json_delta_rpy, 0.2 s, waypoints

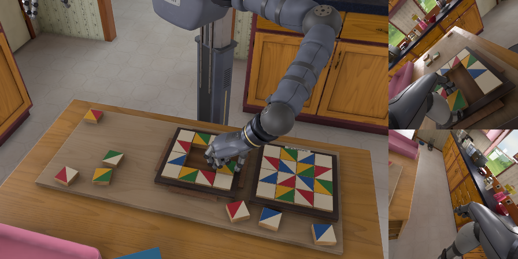R 484 -157 263, 0 0 -100, 100 0 0, 96, tips 15 -12 123, 21 106 124, 4 106 125, -13 107 122, -28 104 102. L 393 558 50, 0 0 -100, -54 84 0, 41, tips 14 -18 124, 24 -74 126, 7 -74 126, -10 -43 56, -22 -42 51. Base. Camera 873 974 754, -49 -55 -68, -75 67 0

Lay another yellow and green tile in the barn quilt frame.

{"right": {"position": {"x": -0.1, "y": -0.2, "z": 0.0}}, "left": {"position": {"x": 0.4, "y": 1.9, "z": -2.0}, "rotation": {"roll": 0.1, "pitch": 0.1, "yaw": 0.1}, "grip": 0.45, "thumb": {"thumb_x": 0.0, "thumb_y": 1.6, "thumb_z": 0.0}, "index": {"index_x": 0.1, "index_y": -1.5, "index_z": -0.1}, "middle": {"middle_x": 0.0, "middle_y": -1.5, "middle_z": 0.0}, "ring": {"ring_x": -0.2, "ring_y": 0.6, "ring_z": 0.8}, "little": {"little_x": 0.3, "little_y": 0.0, "little_z": -0.1}}}
